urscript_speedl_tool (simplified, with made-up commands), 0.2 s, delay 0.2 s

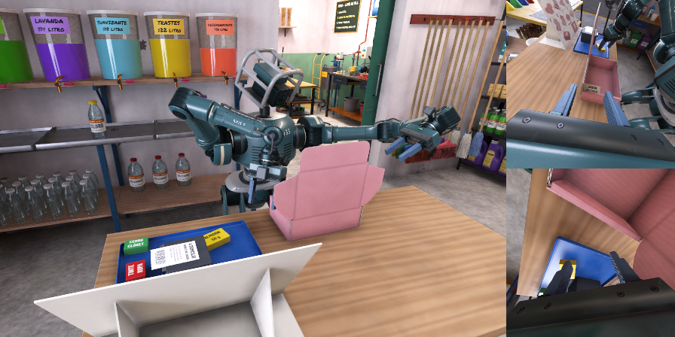R 30 466 802, -15 94 -29, 88 -1 -48, 69. L 454 333 880, -82 49 -29, -33 1 94, 50. Base. Camera 1429, 0 40 92, 100 0 0

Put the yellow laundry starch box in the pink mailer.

right: speedl(in_tool([-0.157, -0.124, 0.061, 0.25, -0.04, 0.61]), a=5)
right: rq_move(94)
left: speedl(in_tool([0.000, 0.000, 0.000, 0.00, 0.00, 0.00]), a=5)
left: rq_move(139)
set_base([0.000, 0.000, 0.00])
